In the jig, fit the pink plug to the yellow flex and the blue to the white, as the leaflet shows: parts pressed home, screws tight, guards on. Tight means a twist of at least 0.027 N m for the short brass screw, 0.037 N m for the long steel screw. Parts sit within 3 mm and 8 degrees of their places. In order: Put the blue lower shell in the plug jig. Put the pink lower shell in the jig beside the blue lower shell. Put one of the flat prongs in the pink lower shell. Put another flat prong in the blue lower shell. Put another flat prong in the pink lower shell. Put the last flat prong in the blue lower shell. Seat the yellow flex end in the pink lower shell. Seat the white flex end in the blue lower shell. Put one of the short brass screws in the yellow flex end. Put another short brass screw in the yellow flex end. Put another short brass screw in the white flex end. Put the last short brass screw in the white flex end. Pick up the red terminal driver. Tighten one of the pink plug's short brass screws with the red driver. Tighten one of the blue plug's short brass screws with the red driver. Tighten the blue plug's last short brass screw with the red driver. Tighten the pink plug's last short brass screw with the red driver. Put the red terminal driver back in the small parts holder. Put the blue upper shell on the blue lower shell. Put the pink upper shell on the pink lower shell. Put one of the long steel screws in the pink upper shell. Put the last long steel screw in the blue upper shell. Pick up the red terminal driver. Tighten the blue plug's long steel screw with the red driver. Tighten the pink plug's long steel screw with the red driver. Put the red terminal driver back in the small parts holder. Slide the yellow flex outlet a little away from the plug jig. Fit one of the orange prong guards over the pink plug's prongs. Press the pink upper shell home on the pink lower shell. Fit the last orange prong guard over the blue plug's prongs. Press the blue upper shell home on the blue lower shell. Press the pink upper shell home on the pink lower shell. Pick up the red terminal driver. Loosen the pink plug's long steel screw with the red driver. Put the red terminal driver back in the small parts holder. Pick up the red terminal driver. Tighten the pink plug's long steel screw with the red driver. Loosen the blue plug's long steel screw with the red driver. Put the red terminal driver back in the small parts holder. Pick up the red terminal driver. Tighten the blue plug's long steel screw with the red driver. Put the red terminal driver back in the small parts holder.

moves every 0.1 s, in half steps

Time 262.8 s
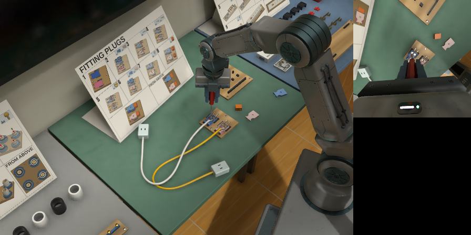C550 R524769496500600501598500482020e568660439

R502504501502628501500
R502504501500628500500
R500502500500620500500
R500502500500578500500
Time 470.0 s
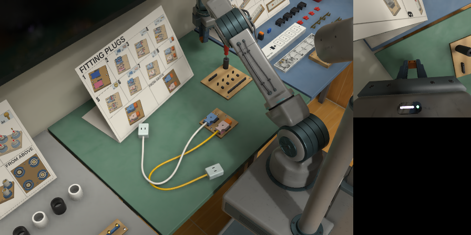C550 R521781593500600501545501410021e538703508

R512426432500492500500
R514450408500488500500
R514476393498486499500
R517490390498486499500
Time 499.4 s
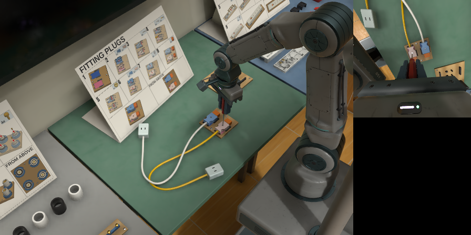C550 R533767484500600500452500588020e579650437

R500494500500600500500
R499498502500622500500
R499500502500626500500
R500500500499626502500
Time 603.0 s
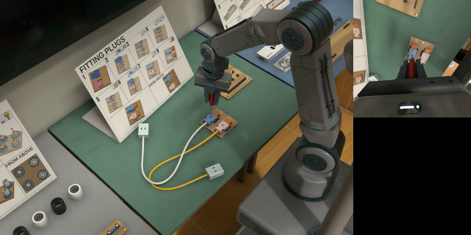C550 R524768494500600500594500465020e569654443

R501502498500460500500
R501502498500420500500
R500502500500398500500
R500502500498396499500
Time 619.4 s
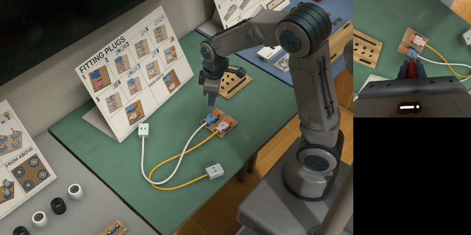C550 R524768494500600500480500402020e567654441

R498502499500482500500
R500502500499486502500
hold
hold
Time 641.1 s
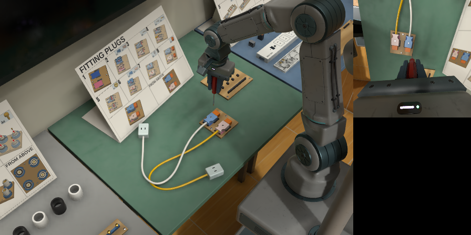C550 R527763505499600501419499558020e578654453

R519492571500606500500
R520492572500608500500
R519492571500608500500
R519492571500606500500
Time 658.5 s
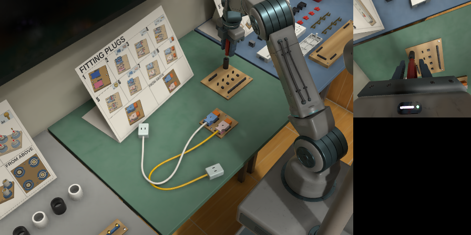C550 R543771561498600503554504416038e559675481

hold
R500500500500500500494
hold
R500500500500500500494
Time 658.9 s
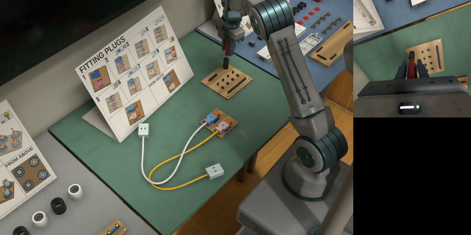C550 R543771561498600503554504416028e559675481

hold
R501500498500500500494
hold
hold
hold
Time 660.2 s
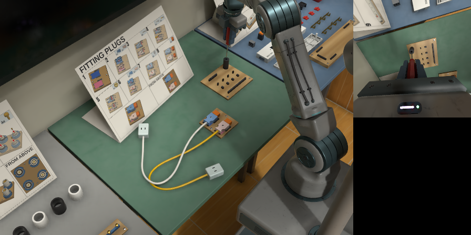C550 R542757559497600503562504421020e561670477

R487498456499436497500
R485504442499416497500
R484506434500404500500
R481508430500398500500
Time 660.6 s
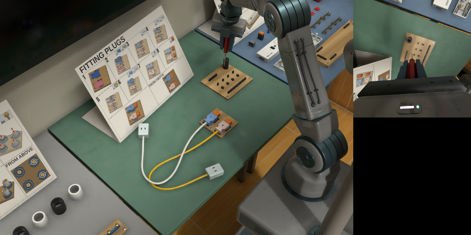C550 R539758547497600501595503470020e565665471

R480508428498394499500
R481508429499392497500
R483508429501394498500
R481506429500394500500
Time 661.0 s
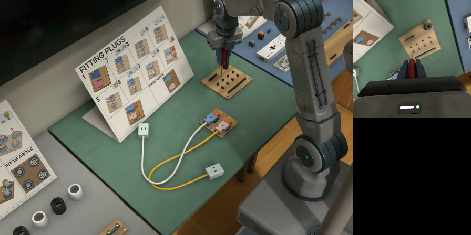C550 R535760535498600500593501536020e570660465

R481506429500394500500
R481508429500394500500
R481508429501394498500
R481508430501392498500
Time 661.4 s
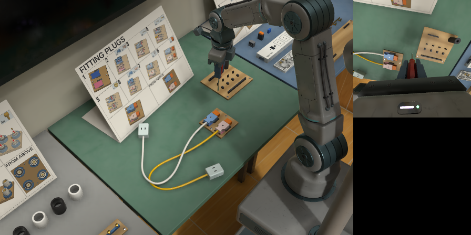C550 R531762518500600500535500594020e574657458

R481508430500392500500
R481508429500394500500
R481506429500394500500
R481508430500396500500
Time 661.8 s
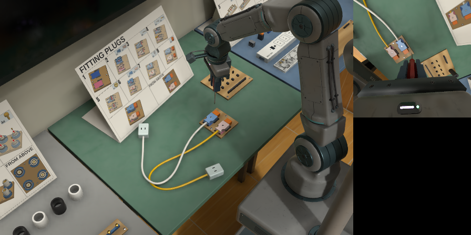C550 R527763504500600500460500592020e576654453

R482510439499408502500
R485510449499422502500
R491510463500444500500
R495512477500464500500
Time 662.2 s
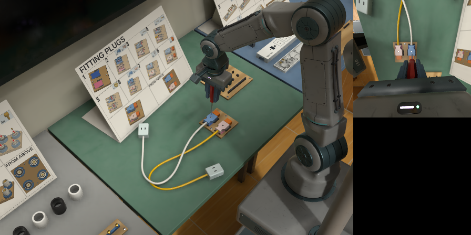C550 R524766494500600501421500562020e577653450

R497508489
hold
R500500500500500500500
hold
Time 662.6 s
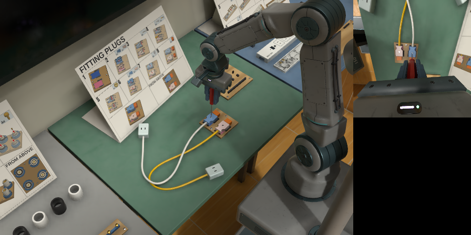C550 R524766493500600500419500558020e577653450

hold
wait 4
R498500499500504500500
R497502501500510500500
R497504501
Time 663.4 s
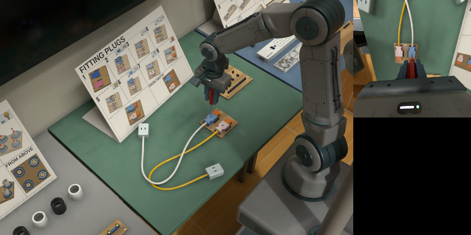C550 R523767493500600501421500561020e577653450

R500506500
R504504499
R507502498
R503502499
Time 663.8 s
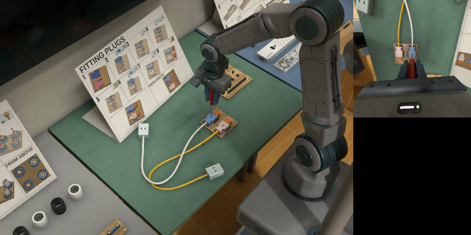C550 R524767493500600501421499562020e577653450

R496502501500502500500
R496502501500510500500
R500502500500516500500
R502502501500514500500
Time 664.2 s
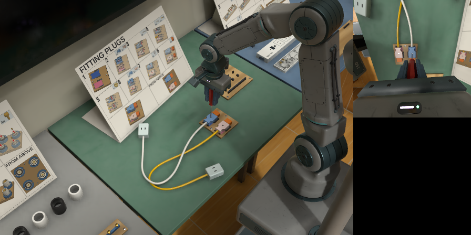C550 R523768493500600501425499566020e576653450

hold
hold
R500502500500546500500
R500502500500594500500
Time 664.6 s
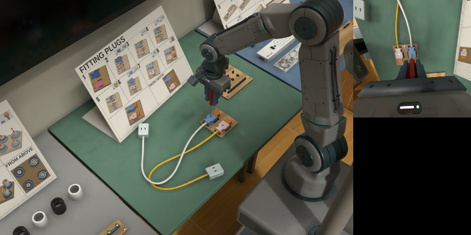C550 R523768493500600500428499570020e576653450

R500502500500616500500
R500502500500618500500
R500502500500618500500
R500502500500620500500
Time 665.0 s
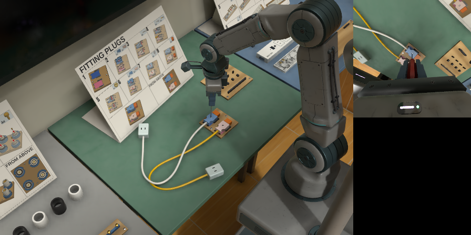C550 R523768493500600501501499600020e575653448

R502502501500620500500
R502502501500620500500
R502502501500618500500
R500502500500618500500
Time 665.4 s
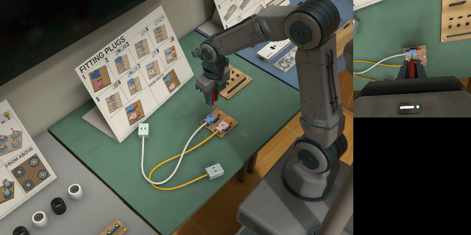C550 R523768494500600501575500566020e573653447

R500502500500620500500
R500502500500620500500
R500502500499618502500
R500502500499618502500
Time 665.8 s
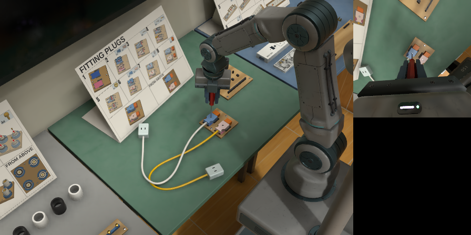C550 R524768494500600501598500478020e572653445

R500502500499620502500
R500502500500610500500
R500498500500562500500
R500494500500504500500
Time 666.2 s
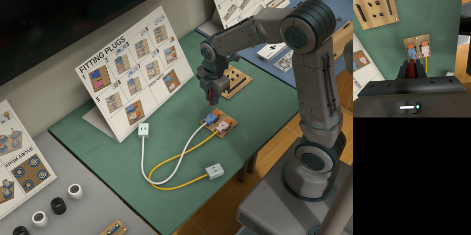C550 R524768494500600500561500421020e570653444

R500492500499442502500
R500494500500400500500
R500498500500378500500
R500500500500374500500
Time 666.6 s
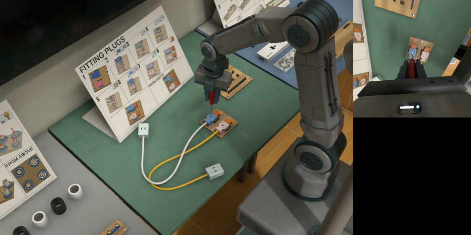C550 R524766494500600500595501469020e572653444

R500500500500374500500
R500500500500374500500
R500500500500374500500
R499500502500374500500
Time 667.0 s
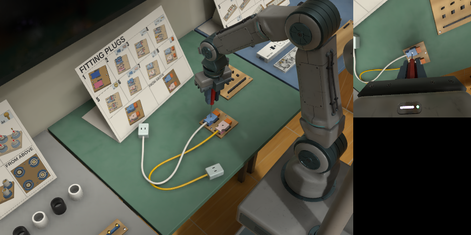C550 R523767494499600500584500555020e573653446

R499500502501374498500
R500500500501374498500
R500500500500374500500
R500500500500374500500
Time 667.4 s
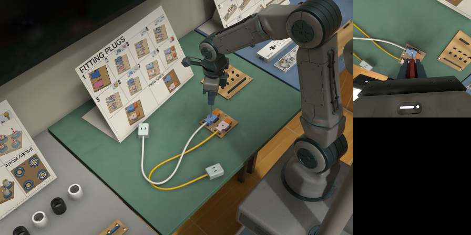C550 R523767494500600500510500600020e575653448

R498502499500374500500
R498502499500382500500
R500504500500424500500
R502504501500470500500
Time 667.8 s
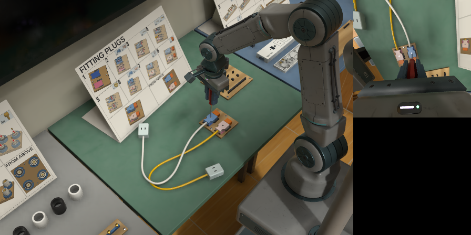C550 R523767494500600501441500581020e576653449

R503502497500494500500
R506502496
R503502499
R497502501500502500500
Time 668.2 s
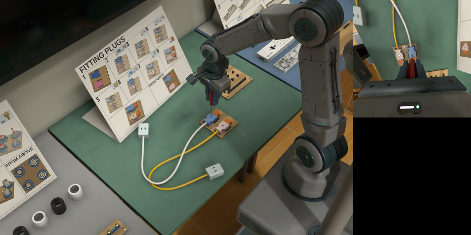C550 R524767493499600501436499577020e576653449

R497504501498510499500
R500502500500518500500
R500502500500514500500
hold
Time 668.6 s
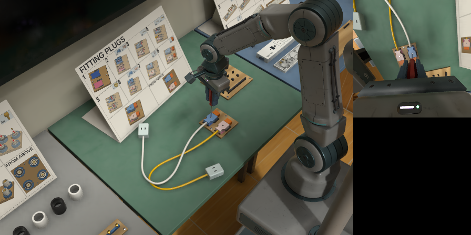C550 R524768493500600501442499582020e576653449

hold
hold
R500502500500550500500
R500502500500600500500
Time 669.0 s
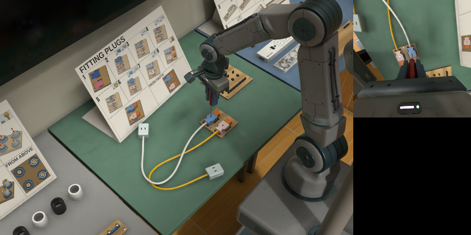C550 R523768493500600500452500588020e575653449

R500502500500626500500
R500502500500628500500
R500502500500628500500
R500502500500628500500
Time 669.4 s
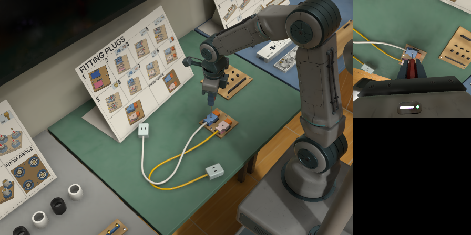C550 R523768494500600501538499592020e574653447

R500502500500628500500
R500502500500628500500
R500502500500628500500
R500502500499628502500
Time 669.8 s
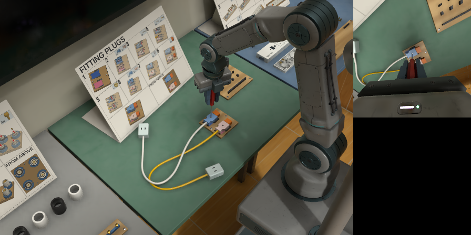C550 R523768494500600501596500528020e572653446

R502502501499628502500
R500502500500628500500
R500502500500628500500
R500502500500618500500
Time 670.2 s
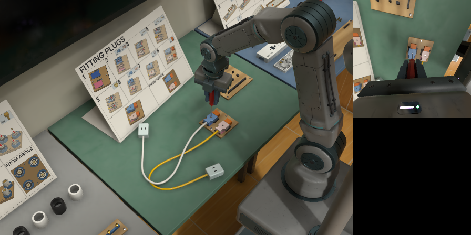C550 R524768494500600500588500452020e570653444

R500498500
R500494500500508500500
R500492500500444500500
R500494500500400500500
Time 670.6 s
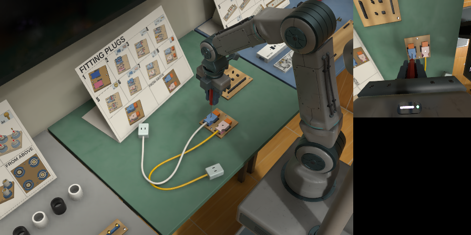C550 R524767494500600500573501432020e571653443

R500498500500378500500
R500500500500374500500
R500500500500374500500
R500500500500374500500
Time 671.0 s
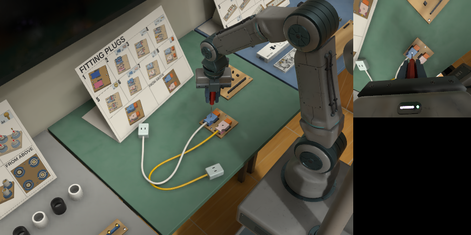C550 R524767494499600501599500513020e572653445

R500500500500374500500
R500500500500374500500
R499500502501374498500
R497500501501374498500
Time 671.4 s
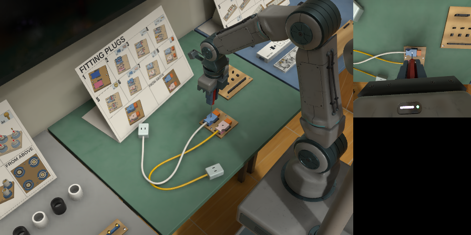C550 R524767494500600501552500585020e574653446

R498500499500374500500
R500500500500374500500
R500500500500374500500
R500502500500382500500
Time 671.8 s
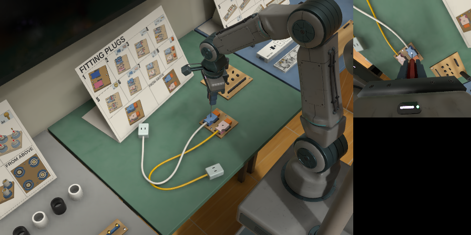C550 R523767494500600501466499594020e575653448

R500504500500422500500
R501504498500468500500
R503504497
R505502497
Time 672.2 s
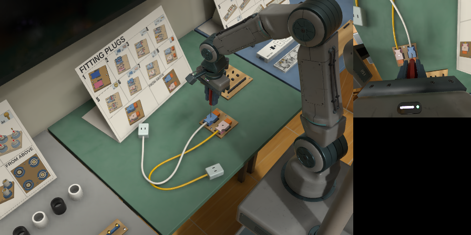C550 R523767494500600501436499577020e575653449

R503502499
R497502501
R497504501501510498500
R499502502500518500500
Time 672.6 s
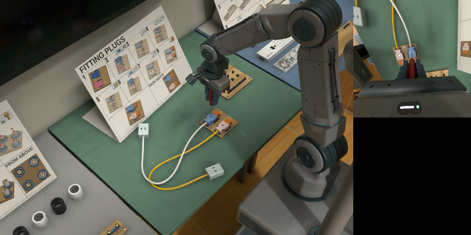C550 R523768493500600501438499578020e575653449

R500502500500514500500
hold
R500502500500502500500
hold
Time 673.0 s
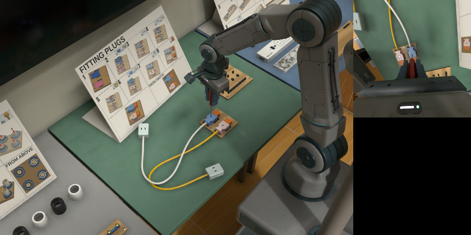C550 R523768493500600501443499582020e575653449

R500502500500508500500
R500502500500550500500
R500502500500596500500
R500502500500622500500
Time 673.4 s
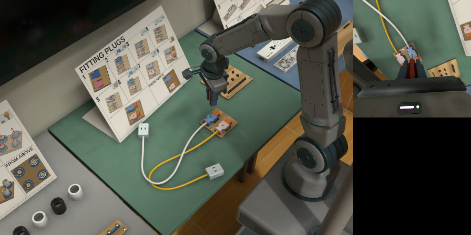C550 R523768493500600501473499596020e574653448

R500502500500628500500
R500502500500628500500
R500502500500628500500
R502502501500628500500
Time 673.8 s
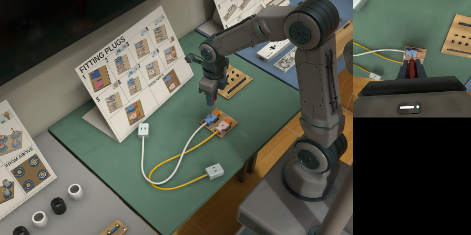C550 R523768494500600501558499582020e573653446

R502502501499628502500
R502502501499628502500
R500502500500628500500
R500502500500628500500
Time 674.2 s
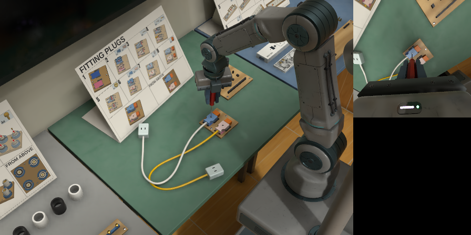C550 R524768494499600500600501505020e571653445

R500502500500626500500
R500502500500626500500
R500502500500618500500
R500498500
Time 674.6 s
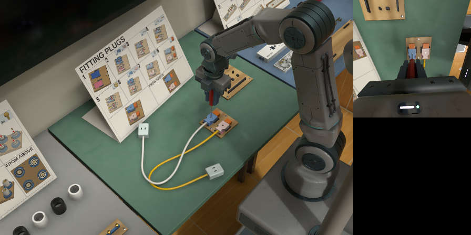C550 R524768494500600500568500427020e570653443

R500494500499506502500
R500492500500442500500
R500494500500400500500
R500498500500378500500
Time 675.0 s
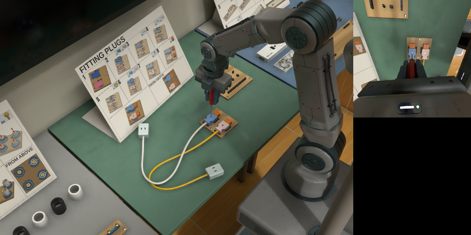C550 R524767494500600501580501440020e571653443

R500500500500376500500
R500500500500374500500
R499500502500374500500
R499500502500374500500
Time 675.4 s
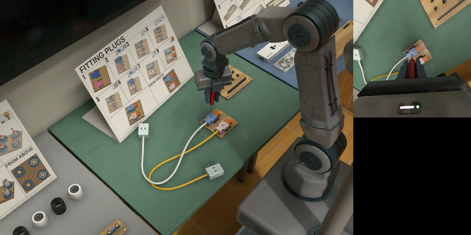C550 R523767494499600500594501535020e572653445

R500500500501374498500
R500500500501374498500
R500500500500374500500
R500500500500374500500
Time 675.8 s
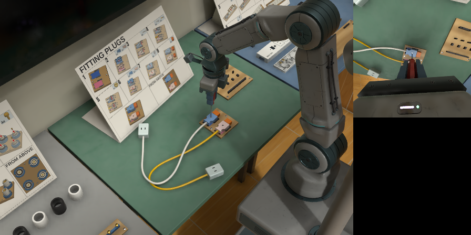C550 R523767494500600500532500595020e574653447

R500500500500374500500
R500502500500374500500
R500502500500382500500
R500504500500422500500
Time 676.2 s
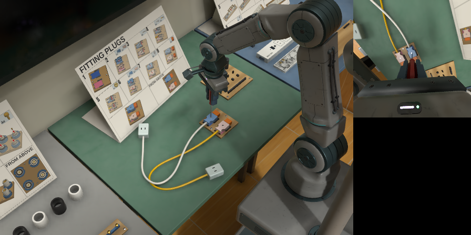C550 R523767494500600501447499585020e575653448

R501504498
R503502497500494500500
R505502497
R500502500
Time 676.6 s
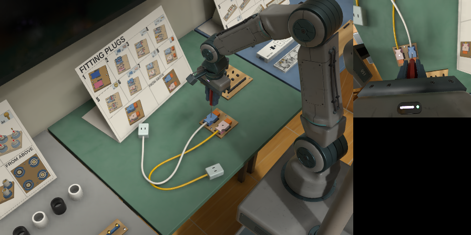C550 R524768493499600501436499577020e575653448

R497502503500504500500
R497502501501510498500
R500502500500518500500
R500502500500514500500
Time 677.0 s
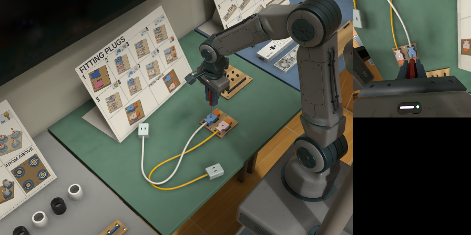C550 R523768493500600501441499581020e575653449

hold
hold
hold
R500502500500550500500
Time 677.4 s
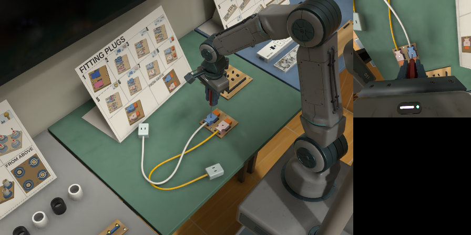C550 R523768493500600501443500582020e575653449

R500502500500600500500
R500502500500624500500
R500502500500626500500
R500502500500628500500
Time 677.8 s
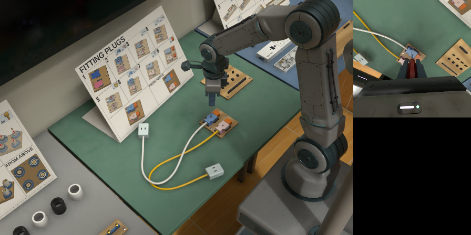C550 R523768493500600501505499600020e573653447

R500502500500628500500
R500502500500628500500
R500502500500628500500
R500502500500628500500
